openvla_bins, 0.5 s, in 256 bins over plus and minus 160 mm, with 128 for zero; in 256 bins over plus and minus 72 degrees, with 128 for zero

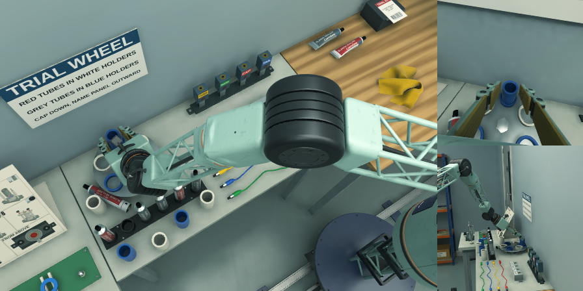R -337 -24 1196, -48 -31 82, 80 -54 27, 57. Base. Camera 2099, 4 -39 -92

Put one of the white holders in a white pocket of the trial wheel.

127 129 84 118 129 106 82 128 128 128
